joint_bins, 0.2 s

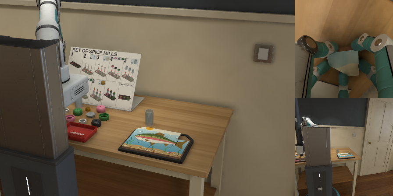R joints -33 56 83 0 40 62, 574 327 17, 0 -1 -100, 88 -48 0, 46, tips 0 -28 146, 31 -11 146, 19 25 147, -20 26 146, -30 -9 146. Torso joints 783. Base. Camera -1039 -856 781, 85 34 -40, 37 -93 -1

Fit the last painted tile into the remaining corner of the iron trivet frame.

128 123 130 128 131 128 50 128 128 128 128 128 128 127 129 128 128 128 128 128 127 129 128 128 128 128
